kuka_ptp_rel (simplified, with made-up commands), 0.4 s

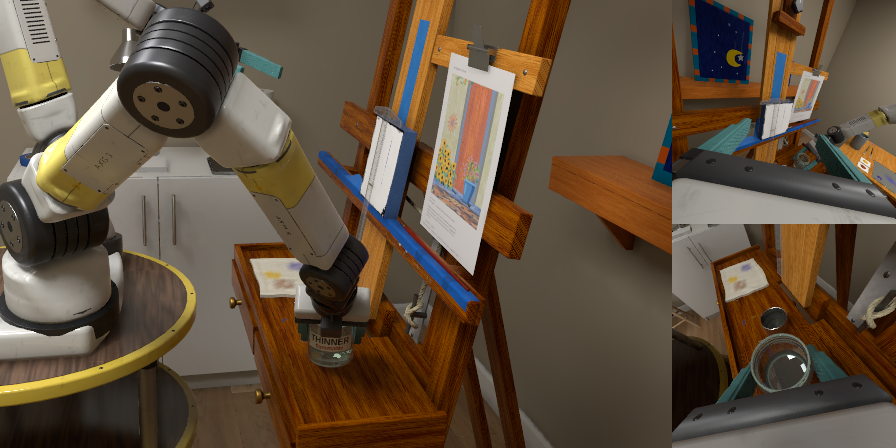R joints 59 41 43 126 18 25 65, 501 -147 876, 18 66 -73, 96 -27 0, 76. L joints 15 -20 -26 135 66 72 65, 421 194 1259, 67 -70 -24, -71 -70 6, 110. Camera 211 -1227 1432, 24 92 -31, 97 -24 5

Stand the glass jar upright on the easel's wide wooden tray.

R: PTP_REL {A1 -0.28, A2 1.57, A3 -0.71, A4 -0.28, A5 -0.32, A6 -0.83, A7 -0.69}
R: GRIP(97.5)
